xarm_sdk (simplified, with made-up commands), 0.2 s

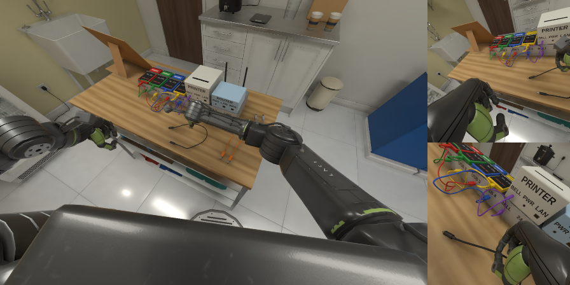R 545 178 48, -2 19 -98, 100 5 -1, 0, tips 17 38 106, 19 51 108, 7 45 63, -10 43 56, -22 42 51. L 323 375 195, 10 -23 -97, -90 -43 1, 9, tips 18 -30 106, 18 -64 108, 6 -43 74, -10 -40 67, -21 -39 59. Base. Head 7 57. Camera 92 12 603, 54 6 -84, 12 -99 0
right.set_servo_cartesian([545.2, 178.1, 48.5, -179.5, -10.9, 92.9])
right.set_gripper_position(0)
right.move_thumb(17.5, 37.8, 106.4)
right.move_index(19.1, 51.1, 108.1)
right.move_middle(6.6, 44.7, 63.4)
right.move_ring(-10.4, 42.6, 56.0)
right.move_little(-21.8, 41.5, 51.0)
left.set_servo_cartesian([322.9, 375.3, 195.0, 179.5, -14.6, -64.5])
left.set_gripper_position(80)
left.move_thumb(17.8, -29.8, 106.1)
left.move_index(17.6, -64.5, 107.6)
left.move_middle(6.5, -43.1, 74.3)
left.move_ring(-9.8, -40.5, 66.5)
left.move_little(-21.5, -38.7, 59.2)
base.move(0.0, 0.0, 0.0)
head.move(7.0, 56.8)

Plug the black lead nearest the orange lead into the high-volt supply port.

right.set_servo_cartesian([545.2, 177.9, 49.2, -179.4, -10.9, 92.9])
right.set_gripper_position(4)
right.move_thumb(18.5, 42.9, 104.1)
right.move_index(20.2, 45.9, 104.8)
right.move_middle(6.5, 44.7, 62.9)
right.move_ring(-10.2, 42.2, 56.1)
right.move_little(-21.2, 40.7, 51.7)
left.set_servo_cartesian([323.2, 375.5, 194.8, 179.5, -14.6, -64.5])
left.move_index(17.3, -64.9, 107.4)
left.move_middle(6.4, -43.2, 74.5)
left.move_ring(-9.9, -40.7, 65.9)
left.move_little(-20.8, -38.6, 58.7)
